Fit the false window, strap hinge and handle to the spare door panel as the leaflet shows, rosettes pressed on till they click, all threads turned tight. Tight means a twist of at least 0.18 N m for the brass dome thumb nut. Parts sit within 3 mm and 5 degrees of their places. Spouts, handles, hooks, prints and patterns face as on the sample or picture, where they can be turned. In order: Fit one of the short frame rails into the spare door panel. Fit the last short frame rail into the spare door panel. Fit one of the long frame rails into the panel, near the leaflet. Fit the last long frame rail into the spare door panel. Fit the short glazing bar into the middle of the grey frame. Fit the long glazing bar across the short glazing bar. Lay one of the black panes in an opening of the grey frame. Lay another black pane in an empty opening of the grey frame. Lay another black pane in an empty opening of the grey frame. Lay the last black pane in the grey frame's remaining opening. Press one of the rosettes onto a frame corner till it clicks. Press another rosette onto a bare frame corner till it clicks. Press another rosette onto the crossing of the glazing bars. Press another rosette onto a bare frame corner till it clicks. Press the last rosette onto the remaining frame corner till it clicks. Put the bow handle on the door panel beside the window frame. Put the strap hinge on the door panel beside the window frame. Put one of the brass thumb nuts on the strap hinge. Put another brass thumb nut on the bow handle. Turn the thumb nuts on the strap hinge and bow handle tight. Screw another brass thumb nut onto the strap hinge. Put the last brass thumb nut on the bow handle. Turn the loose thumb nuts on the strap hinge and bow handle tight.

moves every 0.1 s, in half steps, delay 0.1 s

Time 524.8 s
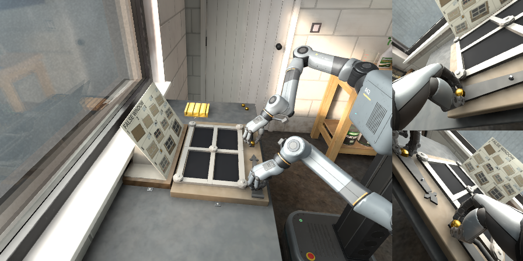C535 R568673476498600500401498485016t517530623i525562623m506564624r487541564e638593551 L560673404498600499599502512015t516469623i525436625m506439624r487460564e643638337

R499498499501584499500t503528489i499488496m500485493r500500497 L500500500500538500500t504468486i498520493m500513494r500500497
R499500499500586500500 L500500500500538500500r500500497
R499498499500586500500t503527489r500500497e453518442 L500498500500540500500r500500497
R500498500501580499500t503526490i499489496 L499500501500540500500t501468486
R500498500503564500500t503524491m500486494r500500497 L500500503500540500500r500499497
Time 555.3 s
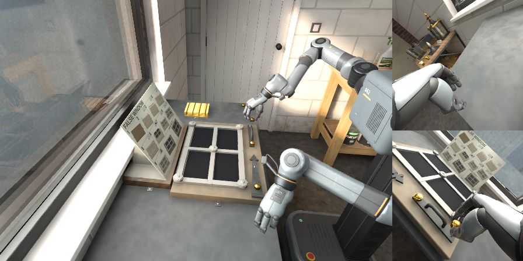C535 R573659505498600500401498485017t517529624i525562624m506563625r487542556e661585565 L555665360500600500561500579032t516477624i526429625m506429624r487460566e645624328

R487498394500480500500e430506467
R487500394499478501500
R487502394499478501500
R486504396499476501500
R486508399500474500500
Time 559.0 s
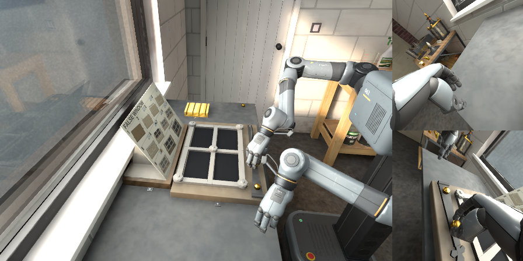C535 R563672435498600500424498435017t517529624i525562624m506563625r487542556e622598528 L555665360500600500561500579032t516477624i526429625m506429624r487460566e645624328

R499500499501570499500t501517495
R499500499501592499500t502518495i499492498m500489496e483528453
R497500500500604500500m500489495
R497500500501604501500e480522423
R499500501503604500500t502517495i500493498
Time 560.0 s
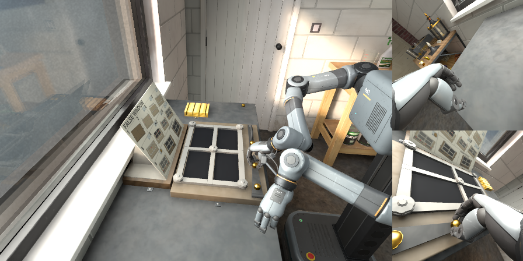C535 R562671435500600501448499585017t517529624i525562624m506563625r486543556e616607491 L554666360500600500561500579032t516477624i526429625m506429624r487460566e645624328

R504500501501522499500m500491496
hold
hold
Rt501515496i499493498m500490496
Rt500512497i500494499m500493497 Lt500499500i500501500m500501500
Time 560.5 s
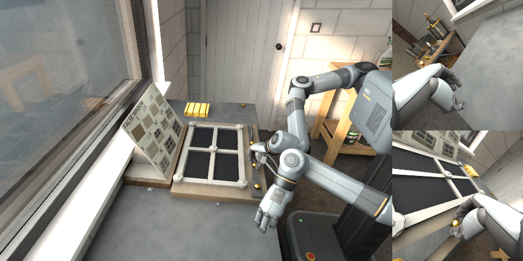C535 R562671435500600502462498592017t517529624i525562624m506563625r486543556e617607488 L554666360500600500561500579032t516477624i526429625m506429624r487460566e645624328

Rt500504499i500498499m500497499 Lt501495499i500502500
Rt500499500i500501500m500501500 Lt500499500i500501500
Rt500499500m500501500
R503498503t500498500i500502500m500502500
Rt499498500i500502500m500502500
Rt499495500i501506500m500506500r500499502
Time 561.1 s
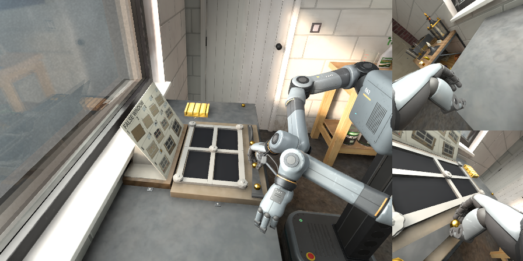C535 R563671436501600502461498592022t518527624i525564624m506565625r486543556e617606488 L555666360500600500561500579029t517476624i526431625m506430624r487460566e645624328

R500500500t499495500i501506500r500499505
Rt499497500r500499505
Rr500499505
Rt500501500r500499505
Rr500499504e499488499
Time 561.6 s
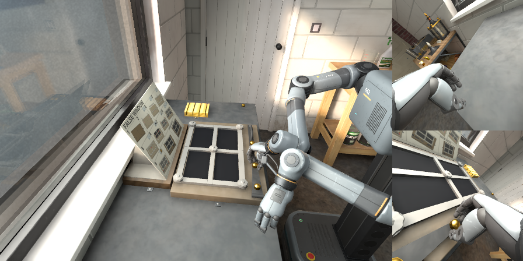C535 R563671436501600502461498592032t517522624i526571624m506570625r487541562e617606488 L555666360500600500561500579029t517476624i526431625m506430624r487460566e645624328

R500496500r500499503e499478499
R501482501e497470500
R500468500r500500501e497470503
R500462500e499466504
R502462507e496458507 L500498503
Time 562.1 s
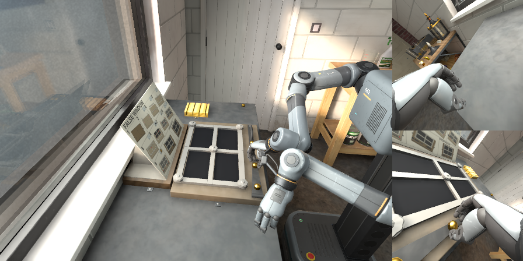C535 R563667435501600502461498592031t517523624i526571624m506570625r487540566e616599488 L555666360500600500561500579029t517476624i526431625m506430624r487460566e645624328

R503470535500496500500e497460540 L501490517
R508482566500488500500e496472574 L505484537
R509486592500484500500e503472602 L509480565
R511490604499482499500 L512482589
R512494607499482499500 L514486598
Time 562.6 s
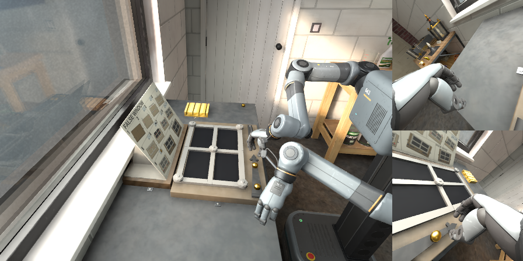C535 R564660451500600502452498588031t517523624i526571624m506570625r487540566e616590510 L556662370500600500561500580029t517476624i526431625m506430624r487460566e639627333

R511496604500482500500 L514492598
R511496604500480500500e539478600 L514496598
R511496604501480499500e548476597 L513498600e446494548
R513498606500482500500e558492595 L514498601e438456536
R512500607500482500500 L514500598e437442537
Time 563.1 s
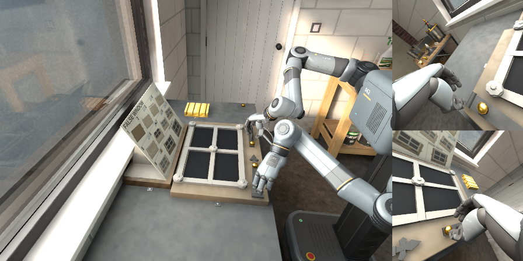C535 R568659480500600502437499578031t517523624i526571624m506570625r487540566e629585539 L559661398500600500561501579029t517476624i526431625m506430624r487460566e624627346

R510500606500482500500 L514504598e439442547
R511500604500482500500 L515506597e445454558
R511500604500480500500 L514510596e453468565
R512502607500480500500 L512514591501502499500e460478569
R512508607500482500500 L511516572e471482557
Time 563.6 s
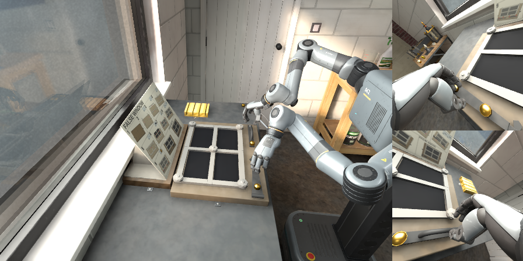C535 R571659510499600501424499565031t517523624i526571624m506570625r487540566e651582559 L563663425500600499561501580029t517476624i526431625m506430624r487460566e609616363

R510510606501482501500 L507516546e481480536
R510510603501482501500 L503510521
R511510601499482501500
R513510603499482501500
R511512604500482500500
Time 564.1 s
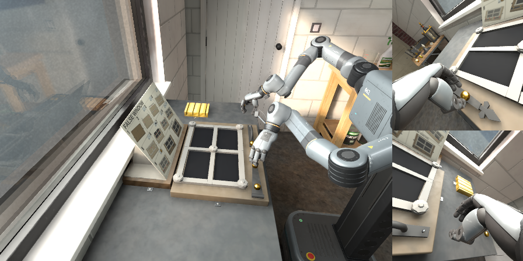C535 R574662539499600501413498550031t517523624i526571624m506570625r487540566e673581568 L564666434500600500561500579029t517476624i526431625m506430624r487460566e607614368

R510512606500482500500
R510514606500482500500
R511514604500480503500
R511514604500480503500
R511514604500482500500
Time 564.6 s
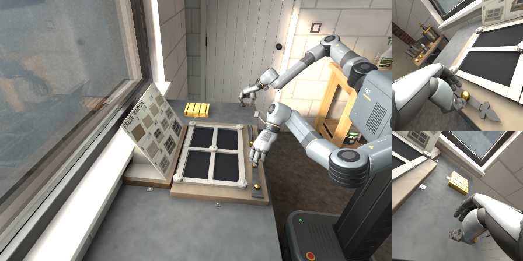C535 R577666569498600501406498533031t517523624i526571624m506570625r487540566e684581569 L564665434500600500561500579029t517476624i526431625m506430624r487460566e607614368

R510516603500482500500
R510518600501482501500e484500499
R508522593501484501500
R507522573501486501500
R507526549501490499500
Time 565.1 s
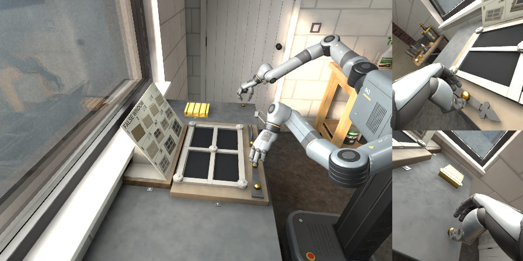C535 R580671596497600500402497517031t517523624i526571624m506570625r487540566e679582569 L564665434500600500561500579029t517476624i526431625m506430624r487460566e607614368

R504518528
hold
L501500499
hold
hold
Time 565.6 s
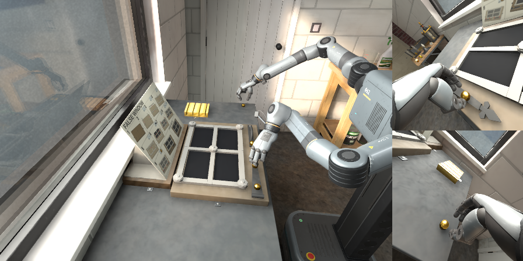C535 R581674601498600501401498514031t517523624i526571624m506570625r487540566e677583569 L564666434500600500561500579029t517476624i526431625m506430624r487460566e607614367

hold
Rt500499500i500501500m500501500 L497508500e499496501
L496516499e497492503
L497518500e496490504
L500518500e496490504
